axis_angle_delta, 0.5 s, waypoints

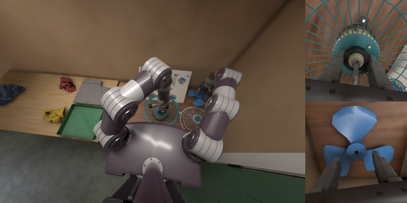R 539 -368 84, 0 0 -100, -16 99 0, 63. L 312 -24 106, 0 0 -100, 99 13 0, 48. Base. Camera 5 5 870, 45 6 -89, 13 -99 0

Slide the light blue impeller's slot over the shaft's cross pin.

right position: 0.0 0.0 -0.1
left position: 0.1 0.0 0.2; rotation: 0.05 0.02 -1.00 1.0; gripper: 6.3
base: 0.0 0.0 0.0
